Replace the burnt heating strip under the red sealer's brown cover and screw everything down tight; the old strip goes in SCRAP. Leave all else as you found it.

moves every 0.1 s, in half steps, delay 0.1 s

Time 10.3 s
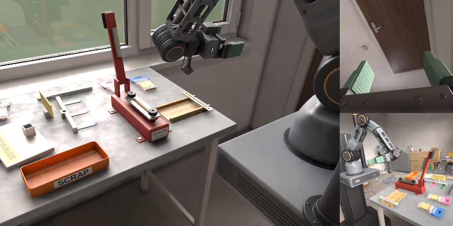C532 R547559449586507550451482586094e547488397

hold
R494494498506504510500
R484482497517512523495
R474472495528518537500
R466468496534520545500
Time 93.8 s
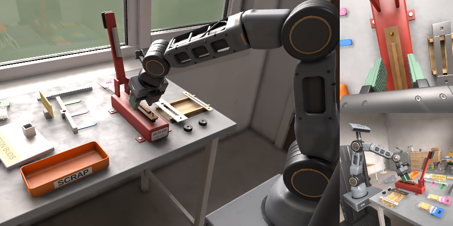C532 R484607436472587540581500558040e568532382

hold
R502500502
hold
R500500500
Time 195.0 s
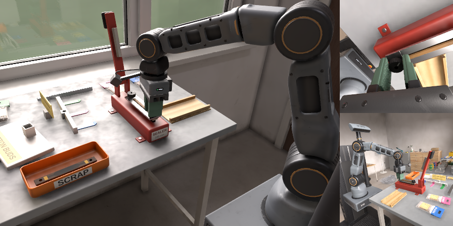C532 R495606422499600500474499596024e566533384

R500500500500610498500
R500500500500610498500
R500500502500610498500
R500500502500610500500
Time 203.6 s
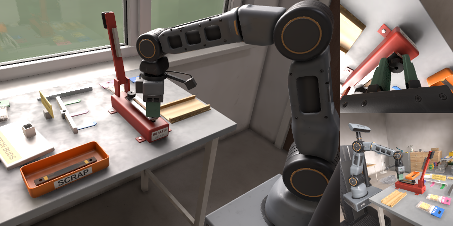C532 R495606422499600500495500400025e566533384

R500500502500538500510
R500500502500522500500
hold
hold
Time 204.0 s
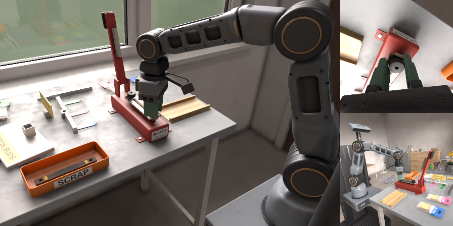C532 R495606422500600500471500404033e566533384

R500500500500502500500
hold
hold
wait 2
R502470498500484500522
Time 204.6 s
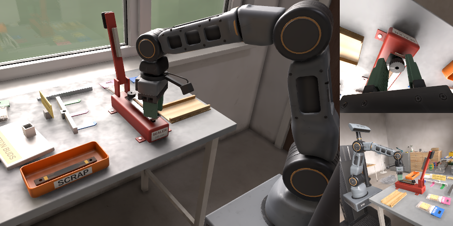C532 R495606422500600500470500405034e566533384

R502444496500466500527
R504450496504448498500
R504472498510434494528
R506480496512428493500
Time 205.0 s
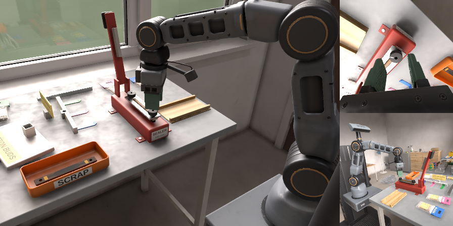C532 R495598422500600502493502400046e568532382

R506480494512426493515
R506480496512426493500
R506478496512426491504
R506478494512426491500
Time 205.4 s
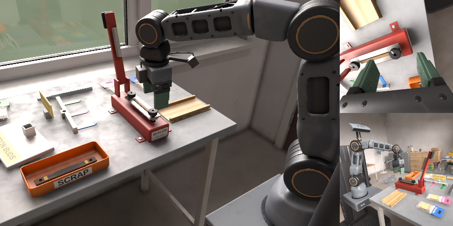C532 R496593421502599512547510412070e570531380

R506480494512426493505
R506480494512426493500
R504478494512426493505
R504478494512426491500
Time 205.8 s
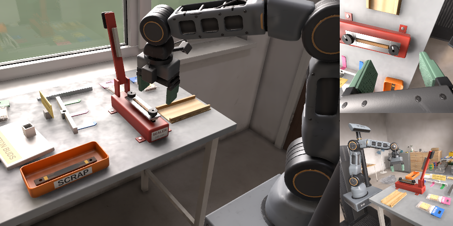C532 R498589419498598522587512453079e575530377

R504480494512424491504
R504480492512424493500
R504478492512426493504
R504480494512432493500
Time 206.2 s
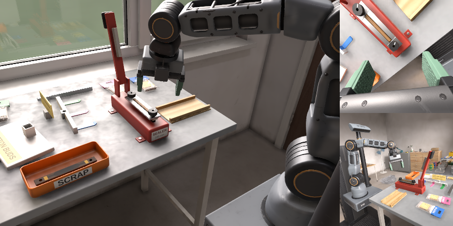C532 R498584418489595528599508509088e582529374

R502482494510438494500
R502486494508452496500
R502492496504468496500
R502496498502484498500
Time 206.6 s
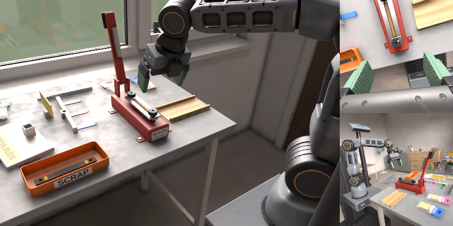C532 R499580416481594529585501553092e587529372

hold
hold
hold
hold
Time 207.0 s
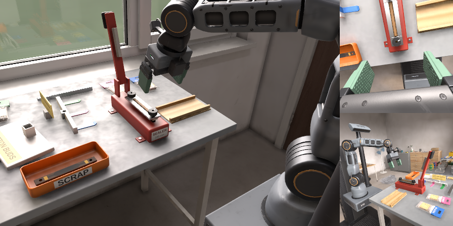C532 R499580416480594528581500559092e587529372

hold
hold
hold
hold
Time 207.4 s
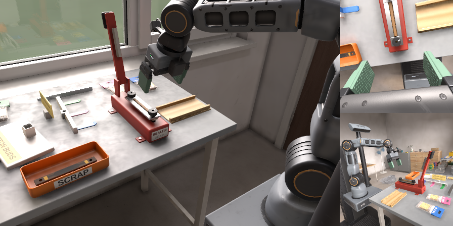C532 R499580416480594528581500559092e587529372

hold
hold
hold
hold
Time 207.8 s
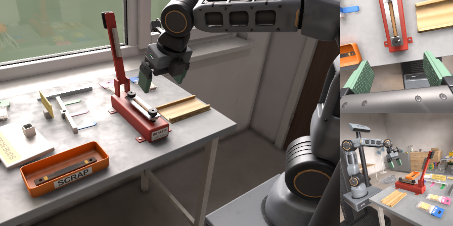C532 R499580416480594528581500559092e587529372

done
